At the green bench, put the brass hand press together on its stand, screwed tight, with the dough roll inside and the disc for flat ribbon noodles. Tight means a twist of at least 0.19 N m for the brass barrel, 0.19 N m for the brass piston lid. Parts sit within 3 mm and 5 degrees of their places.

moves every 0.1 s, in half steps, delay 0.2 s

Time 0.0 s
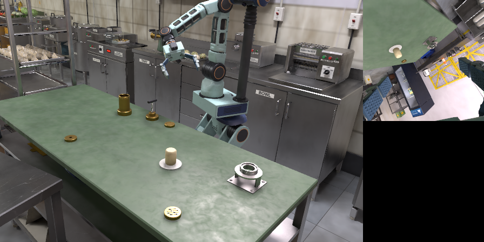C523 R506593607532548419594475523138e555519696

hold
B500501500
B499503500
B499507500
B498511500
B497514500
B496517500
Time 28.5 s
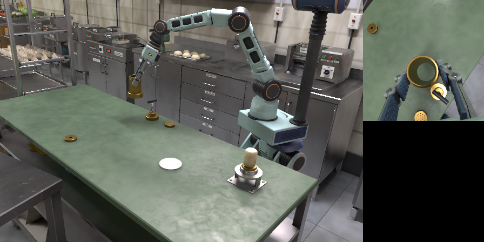C523 R450607619456589494487500599057e566530606

R568474421498480499500
R571476418498480499500
R572480419500480500500
R572482419500480500500
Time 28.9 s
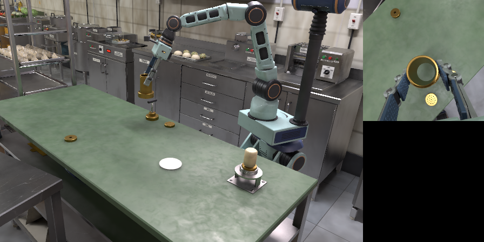C523 R465601603457589488472500596057e582523607

R572484419498480499500
R572486419498480499500
R571488418498480499500
R572488419500480500500
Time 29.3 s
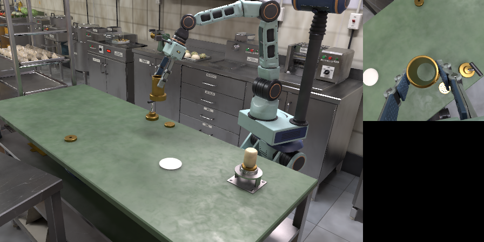C523 R481598585459589482458500591057e595520611

R572490419500480500500
R573492418498480499500
R569494420498480499500
R572494419500478500500
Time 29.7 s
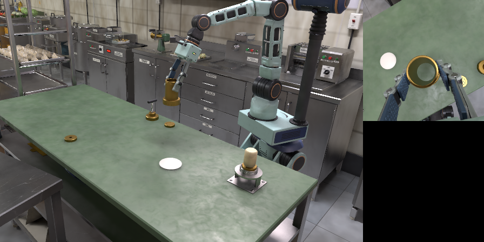C523 R495597570462589476447499585057e604519616

R572496419500480500500
R573496418498480499500
R572498419498480499500
R572498419500480500500
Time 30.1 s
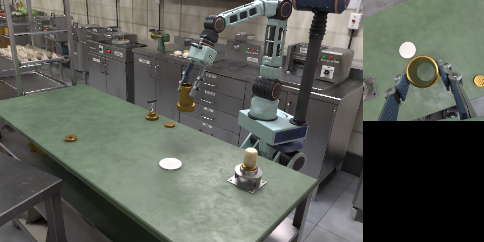C523 R512596550466589471433499575057e608519618

R572500419500480500500
R572500419498478499500
R571502421498480499500
R572502419498480499500
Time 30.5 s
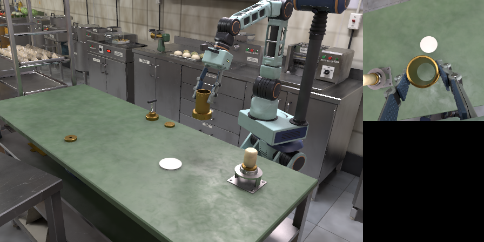C523 R528597533471590466423499564057e609519618

R572504419500480500500
R571502421500480500500
R572504419497480500500
R571506421497480500500
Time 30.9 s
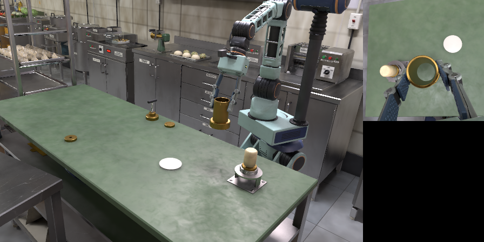C523 R544598515477590462414500552057e607519614

R569508424500480500500
R565510429500482500500
R552510442498484499500
R535506464497490500500
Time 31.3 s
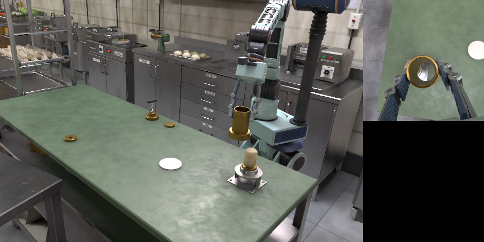C523 R559601498483590460408500539057e604520606

R516502482497494500500
hold
hold
hold
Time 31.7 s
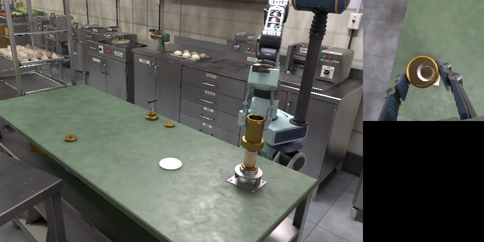C523 R568603489486589458405500531057e602520601

hold
hold
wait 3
R502504504
R502514504
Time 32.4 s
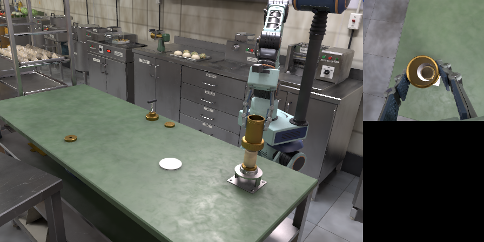C523 R567603489486589457405500530057e602520601

R502526504
R502536504
R500540503
R500542503
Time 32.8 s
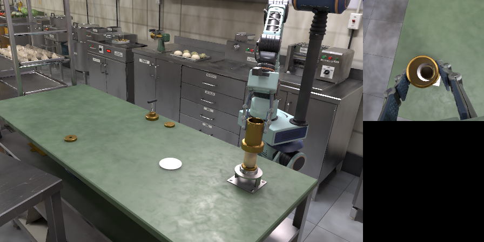C523 R568607490486589457405500530057e602521601

R500542503
R500542503
R500534503
R502522501
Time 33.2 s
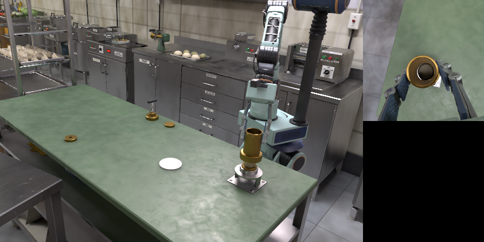C523 R567617490486589457405500531057e600521598

R502508501
hold
hold
R500502500
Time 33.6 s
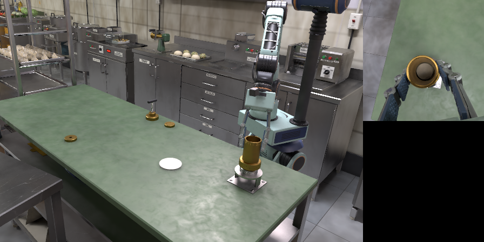C523 R568623490486589457405500530057e599522596

R500508500
R499512502
R499508502
R500504503
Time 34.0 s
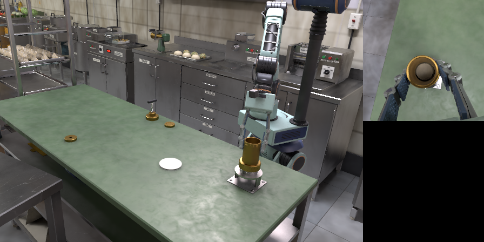C523 R567625490486589457405500531057e599522595

hold
hold
R500502500500500500525
hold
hold
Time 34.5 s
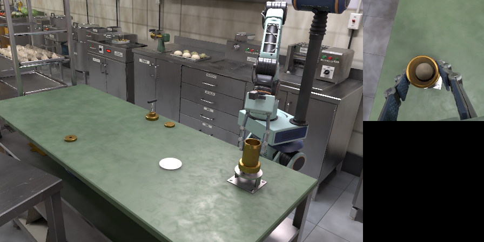C523 R567626490486589457405500531057e598522594

hold
hold
hold
R500500500506496499500
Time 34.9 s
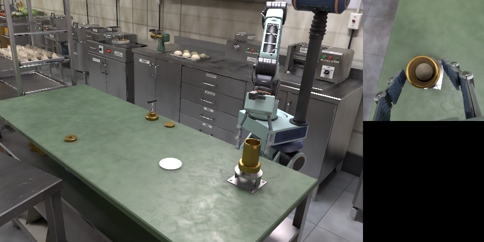C523 R567626490486589457405500531083e598522594

R500500500513490500500e497506480
R498500499526476500500
R501500498539458502500
R498500496549440502500
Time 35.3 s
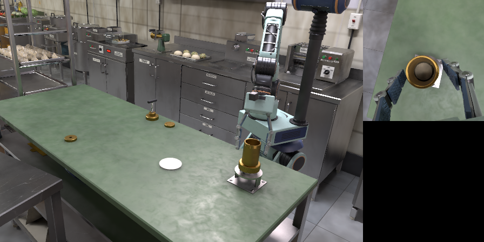C523 R567626490488592463403498525083e598523592

R498498496551426499500
R500498497541416496497
R500500500524408498500
R500500500510404500500
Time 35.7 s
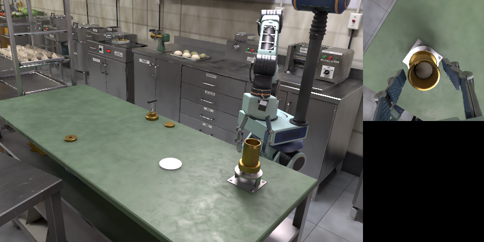C523 R567625489498600493403496476082e590529578

R500500500503404500500
R500500500500402500500
R500500500500404500500
R500500500500402500497
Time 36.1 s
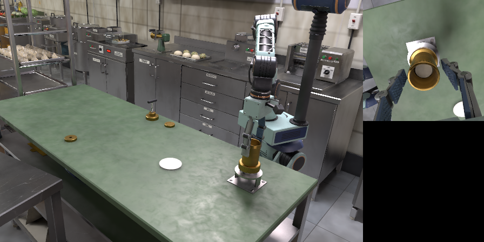C523 R567625489500600500443500418080e584534572

R498502499500402500500
R500500500500404500495
R500500500501404498500
R500500500501400498500
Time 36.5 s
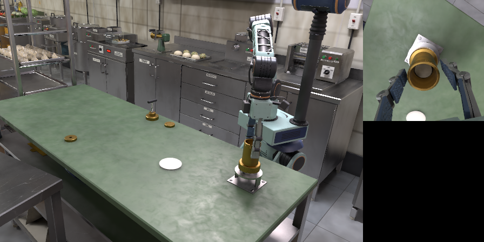C523 R567626489500600500512500401075e580535574

R500500500500404500500
R500500500500408500497
R500500500500416500500
R500500500500434500500
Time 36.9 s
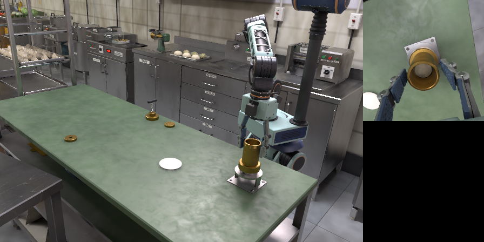C523 R567625489500600500576500435073e576536574

R500500500500456500500
R500500500500474500474
hold
hold
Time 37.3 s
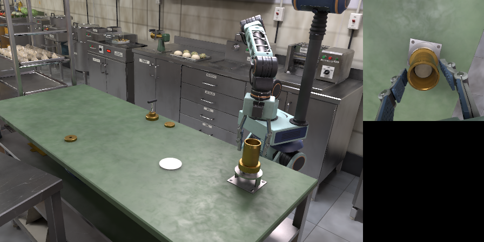C523 R567625489500600500596500473070e573537575

hold
hold
hold
hold
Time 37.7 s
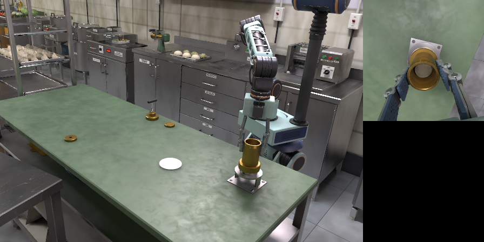C523 R567625489500600500597500475057e572537575

hold
R500500500500546500500
R500500500500592500500
R500500500500610500500
R500500500500612500500
R500500500500610500500
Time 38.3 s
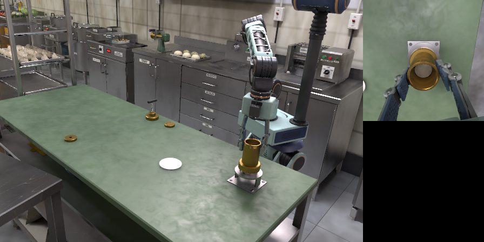C523 R567625489500600500589500454057e574536575

R500500500499610502500
R500500500499612502500
R500500500499610502500
R500500500499610502500
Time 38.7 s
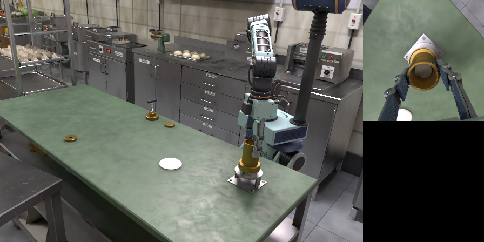C523 R567626489500600500525500403057e579535574

R500500500499610502500
R500500500499612502500
R500500500499612502500
R500500500499610502500
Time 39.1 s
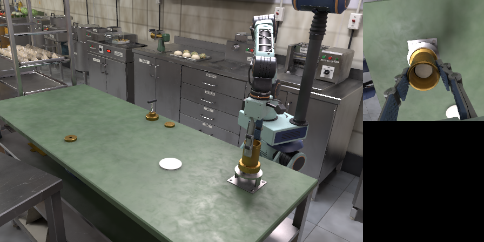C523 R567626489500600500437501422057e584534572

R500500500499612502500
R500500500500612503500
R500500500500612503500
R502500501500612503500
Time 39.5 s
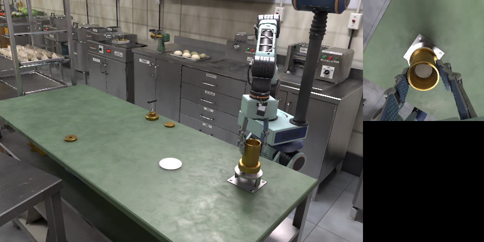C523 R567626489501600500400501494057e587534571

R502500501500612503500
R500500500500608503500e529498492
R500500500500610503500
R500498500502610501500
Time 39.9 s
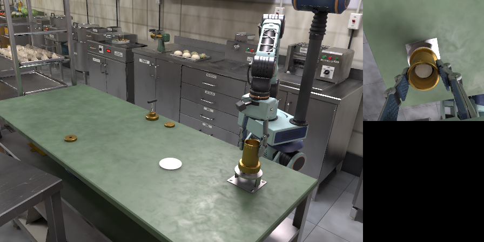C523 R567626489501600499429501571057e591533571

R500498500502610501500
R500498500502610501500
R500498500502610501500
R500498500502610501500
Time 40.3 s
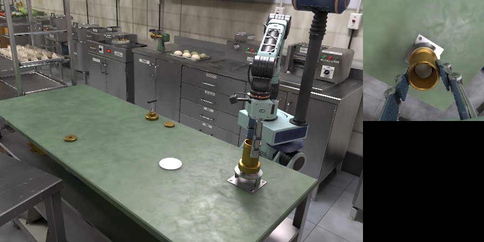C523 R567626489500600499505501600057e596533569

R502498501502612501500
R502498501500610500500
R502498501500610500500
R502498501500612500500
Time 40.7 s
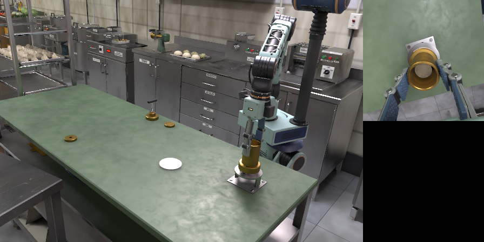C523 R567626489500600500577500563057e600533567

R502498501500606500500
R502498501500580500500
R502500501500552500500e519506492
R500500503500540500500e545516477
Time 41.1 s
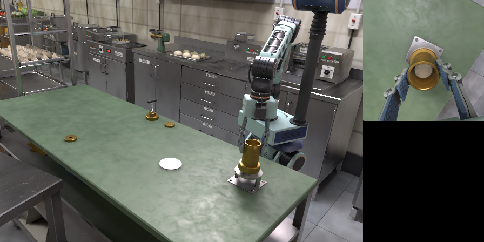C523 R567626489500600500599500487057e604534566

R500500503500538500500e574530463
R500500503500538500500e584544453
R502498501500532500500e578550454
R502498501502518501500
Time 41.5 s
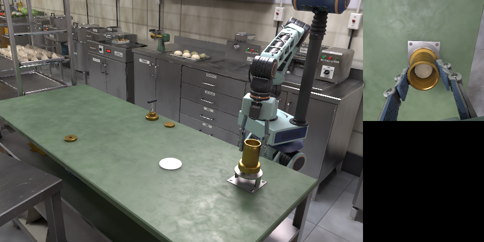C523 R567626489500600500588500453057e613538561

hold
hold
R502498501502498501514
hold
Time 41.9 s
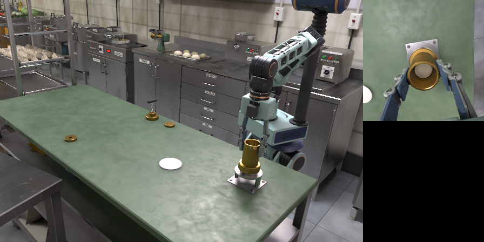C523 R567626489501600500580499440057e623544555

hold
hold
R500500500500486500500
R500500500500446500500
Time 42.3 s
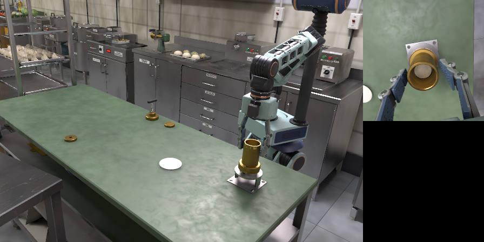C523 R567626489500600500580500440071e623544555

R499500502500408500500
R499500502500390500500e479484514
R500500500500388500500
R501500498500390500500
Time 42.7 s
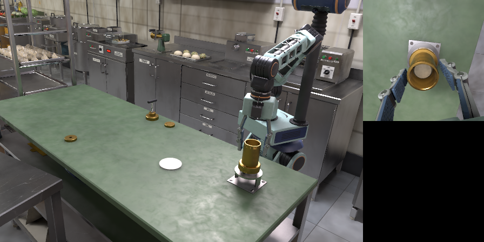C523 R567626489500600500593500464072e621542557

R500500500500388500500
R499500502500388500500
R500500500501390498500
R498500499501388498500
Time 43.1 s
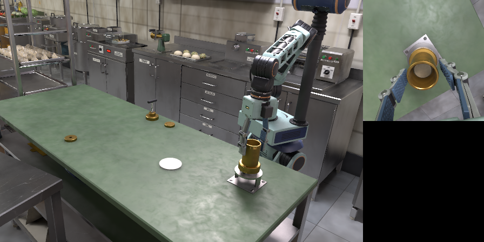C523 R567626489500600500584500554071e616539560

R498500499500390500500e481492508
R500500500500390500500
R502500501501388498500
R500500500501388498500
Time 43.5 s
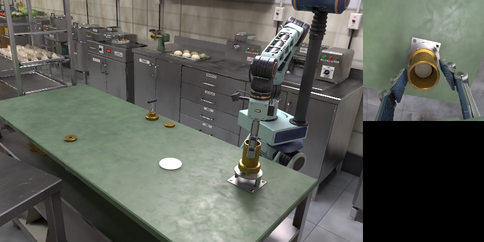C523 R567626489500600500517500599071e610536563

R500498500500388500500
R500500500500390500500
R500500500501390498500e485496506
R500500500501390498500
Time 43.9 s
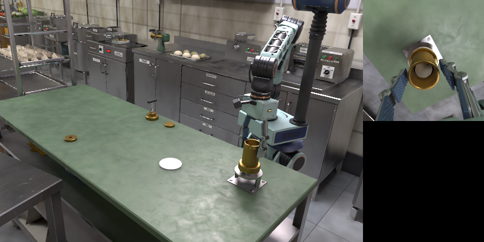C523 R567626489500600500438500578072e605534565

R500500500500390500500
R499500502500390500500
R500500500501390498500
R500500500501388498500
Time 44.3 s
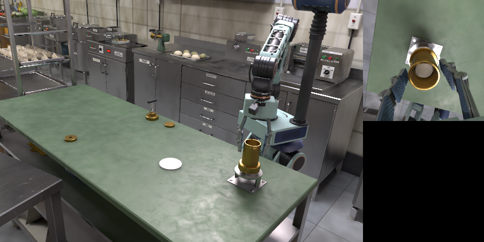C523 R567626489500600500400500507071e601534567

R498500499500390500500e486500505
R500500500500390500500
R500500500500390500500
R500500500500390500500
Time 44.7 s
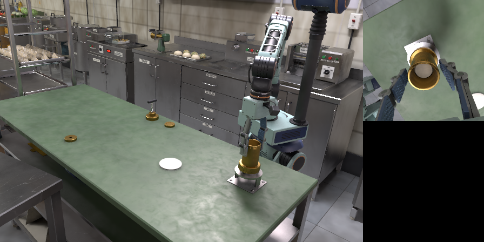C523 R567626489500600500428500431071e597533568

R500500500501388498500
R500500500501388498500
R500500500500390500500e488500506
R500500500500390500500
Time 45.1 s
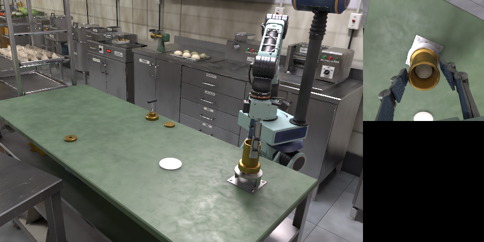C523 R567626489500600500503500400071e593533570

R501500498500398500500
R497500500500426500500
R500500503500452500500
R502500501500464500500
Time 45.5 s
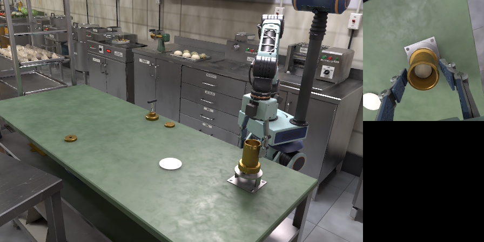C523 R567626489500600500574500433072e590533571

R501502498501466498500
R500502500501466498500e469504504
R500502500500468500500e443508515
R497500500500480500500e452508513
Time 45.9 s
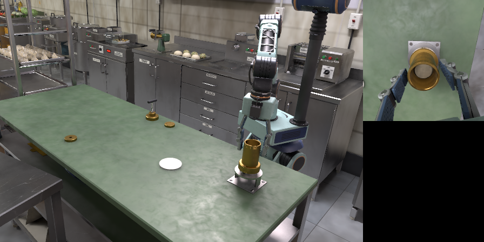C523 R567626489500600500592500460071e588534571

R498498499
hold
R500500500500500500474
hold
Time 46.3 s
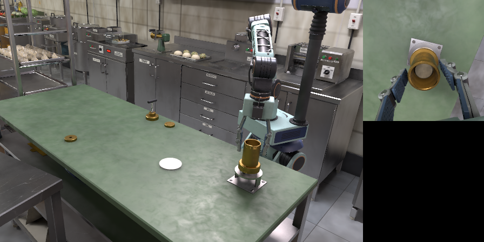C523 R567626489500600500597500475072e579535573

R500500500
hold
hold
hold
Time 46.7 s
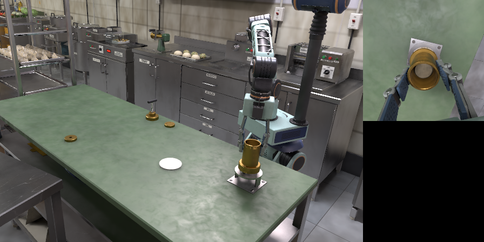C523 R567626489500600500597500475058e580535573

R500500500500506500500
R500500500500542500500
R500500500499584502500
R500500500499606502500
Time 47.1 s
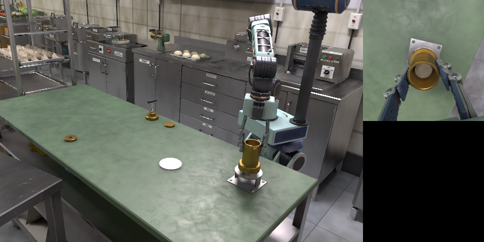C523 R567626489500600500596500474057e580535573

R500500500499612502500
R500500500500610500500
R500500500500610500500
R500500500499610502500
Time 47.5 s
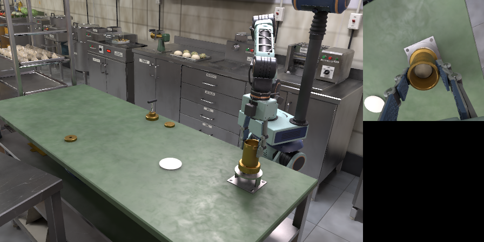C523 R567626489500600500555500417057e583534573

R500500500499612502500
R500500500499610502500
R500500500499612502500
R500500500499610502500
